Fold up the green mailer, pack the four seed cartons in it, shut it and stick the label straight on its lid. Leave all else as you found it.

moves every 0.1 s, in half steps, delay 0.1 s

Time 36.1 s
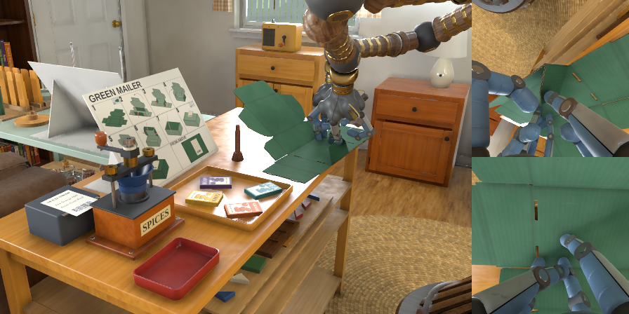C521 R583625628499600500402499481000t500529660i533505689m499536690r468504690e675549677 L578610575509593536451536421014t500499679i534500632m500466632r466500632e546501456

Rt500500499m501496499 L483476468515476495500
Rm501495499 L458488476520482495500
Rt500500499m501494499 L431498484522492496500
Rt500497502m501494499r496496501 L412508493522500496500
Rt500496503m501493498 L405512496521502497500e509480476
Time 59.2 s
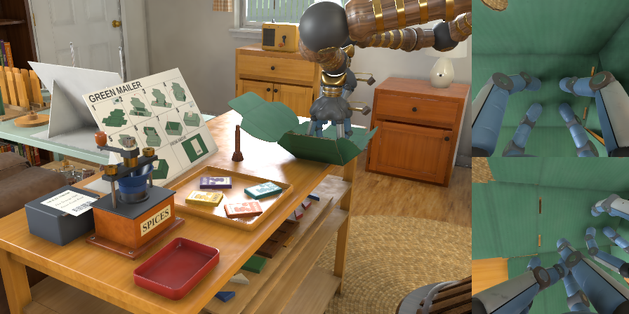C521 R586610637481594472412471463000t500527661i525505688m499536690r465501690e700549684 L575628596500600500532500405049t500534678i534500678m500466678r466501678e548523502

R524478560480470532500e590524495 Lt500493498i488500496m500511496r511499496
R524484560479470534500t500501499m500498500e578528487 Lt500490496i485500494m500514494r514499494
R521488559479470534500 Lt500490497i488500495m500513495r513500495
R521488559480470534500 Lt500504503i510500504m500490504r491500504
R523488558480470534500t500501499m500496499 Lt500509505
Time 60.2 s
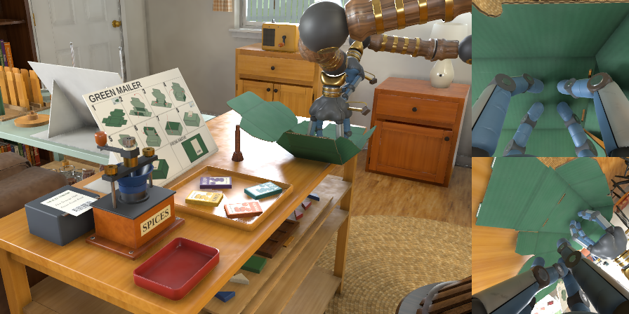C521 R594603659462569438453428449000t500526662i525505688m499535690r468503690e722560678 L575628597500600499531499405048t500534679i533500679m500467678r467500679e548523503

L501508497t500510504m499491503r491500503
Lt500507502
Lt500506502i505499501m500494502r495499501
R501500502499498503500 L502512495t500505501
R505498511495494509500 L502520495t500503500i503499500m500496501r497499500
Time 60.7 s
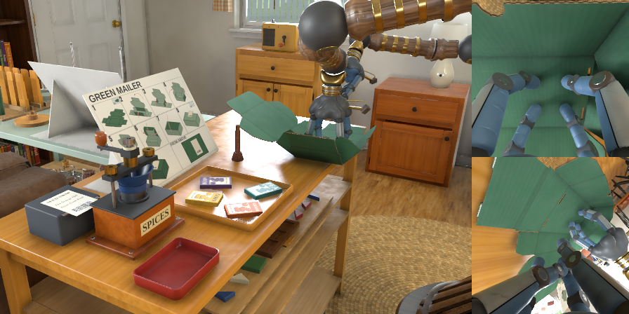C521 R594603659462569438454428448000t500526662i525505688m499535690r468503690e722560678 L575627597500600499531499405057t500539681i538500680m500462680r462500680e548523503

R509494524490486516500 L502524495503500501500m500497501r498499500
R515492541484478523500 Lt500502500i501500500m500498501r499499500
R514492544483476526500 L502524495t500501501r500500501
R508496527491486518500 Lt500500501i500500501m501499501r501500501
Rm500498499 Li499500501m501500501r502500501
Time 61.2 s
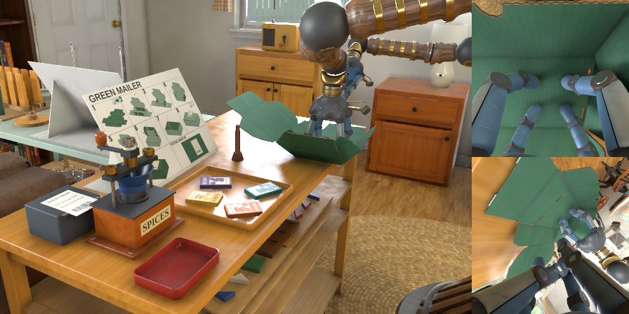C521 R597600668462554425476416452000t500526662i525505688m499535690r468503690e719562676 L575628597500600500532500405057t500539680i538500679m500462679r462500679e548524502

Lt500499501i498500501
Lt500498500i497500500m501501501r503500500
Rm500501500 Lt500498500
Rm500501501 Lt500497499i496501499m501502500r504500499
R498502501t500501499 Lm501503500r505501499
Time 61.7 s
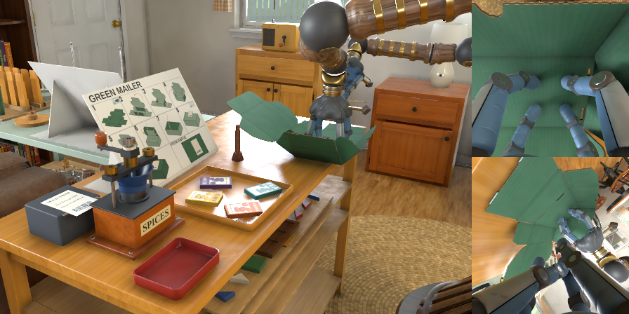C521 R597600668462554425476416451000t500527661i525505688m499536690r468503690e719562676 L575627597499600500532500405056t500538680i536500679m500462680r462499680e548524502

R497502499 Lt500496500i497501500
Rm500496499 Lt500495500i499500500m501504500
Rm500495499 Lm501505500r500500499
L503524496t500494499m501505499r499500500
hold
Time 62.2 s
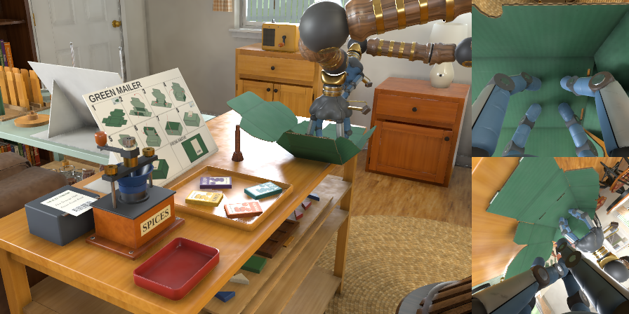C521 R597600668462554425476416451000t500526661i525505688m499535690r468503690e718562676 L575628596500600499532499405052t500536680i534500679m500465679r466500678e548524502

Rt500492507i514500503m500503501r493500501 Lt500495498m500503499
Rt500458524i536498504m501526502r471499502 Lt500495498i501500500
Rt500419529i562496499m501547498r450498499 Lm500502500
Rt500390514i568495491m501560491r440497492
Rt500403497i551497490m500553487r447497488 Lt500499500m500500501r500498501
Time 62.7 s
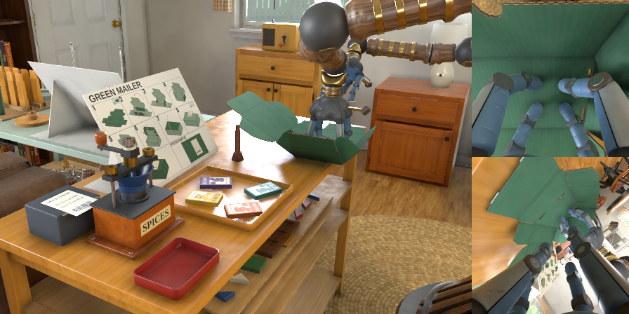C521 R597600668462554425476416451096t500459691i574502692m500574690r426502690e719562676 L575628597500600500532500405045t500532678i534501678m500468678r466502678e548524502

Rt500438490i535498487m500535488r465498488 Li502499501m500499501r499497501
Rt500469489i519499492m500518493r481499493 Lt500500501i502498501
Rt500489494 Lt500501500m500498501
Ri505500498r497500499 Lt500502501i502498502r499497502
Rt500497498 Lm500498502r499496502
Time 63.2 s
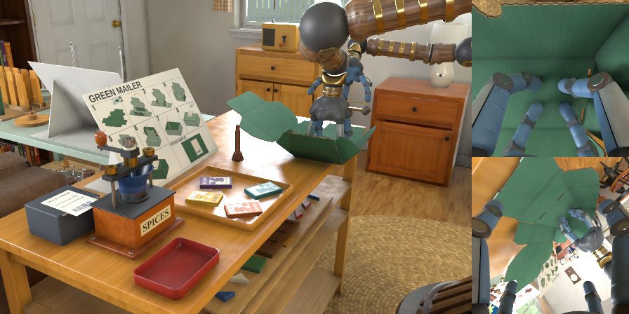C521 R597600668462554425476416451195t500391680i609500680m500609679r390500679e719562676 L575628597499600500532500405045t500532678i534501678m500467678r466502678e548524502

Rt500499499 Lt500503502m500497502
Rt500504499i511500494m500498499r489500494 Li503498502
Rt500521506m500497500 Lt500504502i503497502m500496502
Rt500530508m500496500 Lt500505502r498495502
Rt500529506m500494500r496500498 Lm499495502
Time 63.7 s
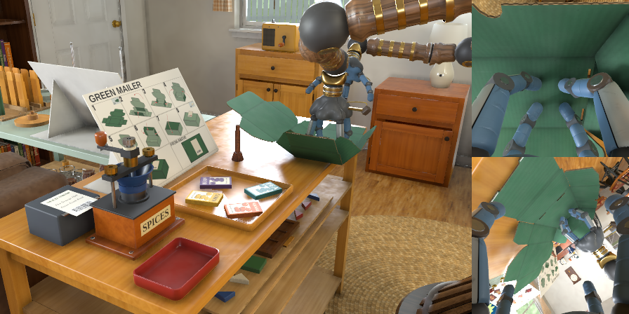C521 R597600668462554425476416451179t500408684i619500674m500606679r381500674e718562676 L575628597499600500532500405045t500532678i534501678m500467679r466501679e548524502

Lt500506501
Rt500509500m500494500 Lt500506502m499494502r498494502
Rt500506499m500493500 Lt500506502
Rt500506499m500493500 Lt500505502i504497503
Rt500506499m500493500 Lm499494502
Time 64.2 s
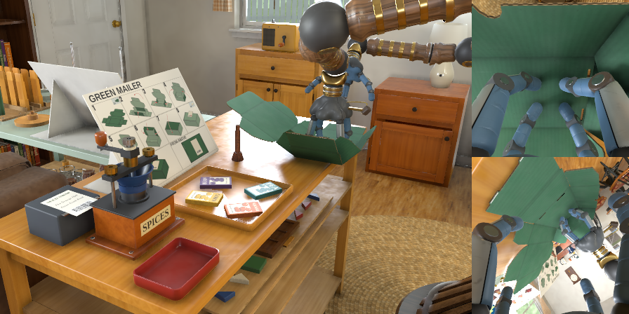C521 R597600668462554425476416451147t500429685i620500673m500596679r379500673e718562676 L575628596499600500532500405048t500534679i534500679m500467679r466501679e548524502

Rt500507498m500494500 Lt500505502m499494502
Rt500507498 Li504497502r497494501
Rt500507498 Lm499494501
Rt500507498 Li505497502
R496506497498498496500t500507497
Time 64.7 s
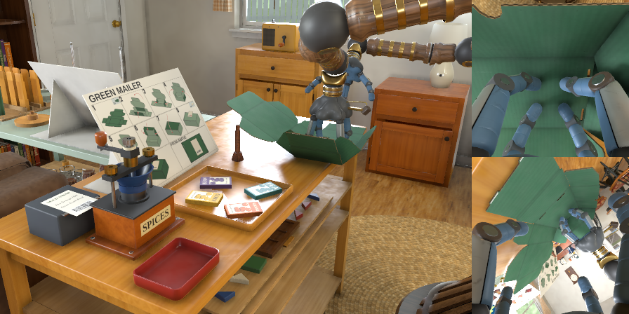C521 R597600668462554425476416451130t500440683i620500673m500590679r379500673e718562676 L575628596500600500532500405051t500535679i534500679m500465678r466499679e548524502

R484520485493498486500t500507497e466484512 Lm499495502
R472532473488500475500t500505497
R465540468485500469500 Li506497502r496497501
R464542462486498471500 Lt500505502r496498502
R463540455489498476500 Lm500496503r496499502
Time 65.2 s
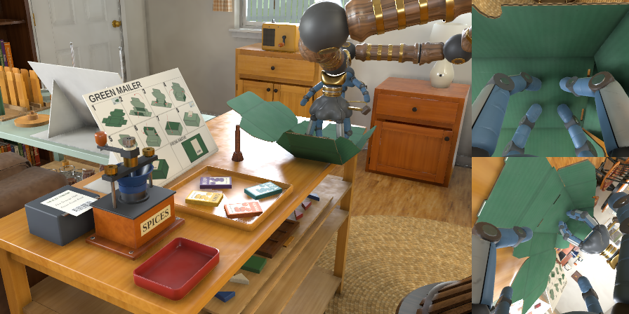C521 R590608661474552419459418460123t500448679i620500673m500590679r379500673e704560678 L575628596500600500531500405051t500535679i534500679m500464678r466497678e548524502

R465534450494500483500 Lr496500502
R470530446498500492500e468508489 Lm500496503
R478524444e483512488 Lr496500502
R492516446e505518487 Lt500503502
R510510451502502504500e525524488 Lr496501502
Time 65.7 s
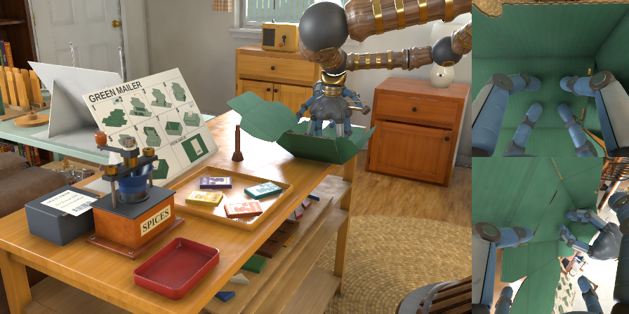C521 R584615647479552417452420462123t500448679i620500673m500590679r379500673e697563674 L575628597500600500531500405051t500536679i535499679m500465679r466498679e548524502

R527506459503502507500e545526488 Li505498502
R535502461504500509500e553526486 Lr495501502
R536500459507498514500r503500501e559528483 Lt500503501r495502502
R534502451509498518500r511498506e561532475
R534502451509498518500r516496508e558532473 Lt500502501i504499502
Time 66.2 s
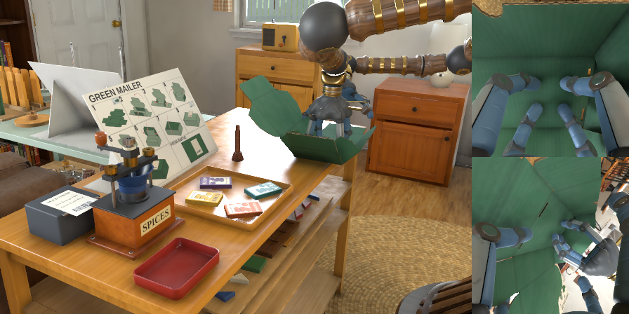C521 R592615637471554421462418458123t500448679i620500673m500590679r371502669e713571670 L575628597500600500531500405051t500536679i535499679m500466679r466499679e548524502

R532504456508498516500e549528472 Lm501495502r495502501
R521510470506498517500e535524477
R508512485507496519500r509499504e523520478 Lt500501501m501494502r495503501
R504514494509496520500r506500503e518518478 Lr496502502
R500512496508498516500 Li504500502r497502502
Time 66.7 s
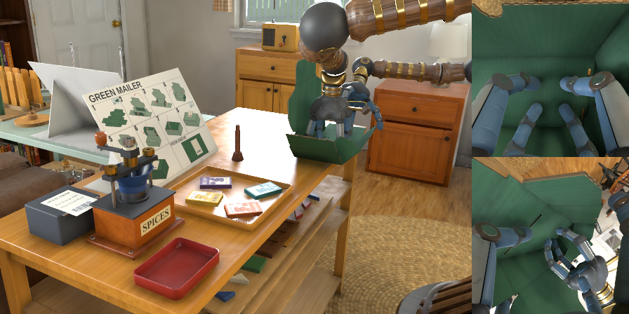C521 R596617631461554425478416450123t500448679i620500673m500590679r385497676e725577662 L575628597500600500531500405051t500536679i535499679m500465679r464500679e548524502

R489506501 Lt500501501
R478500506498500496500
R472500511496500491500 Lt500501501
R473500508498498490500i498500502 Li503501502
R484500503499498494500t500501500i496500503 Lr498503502
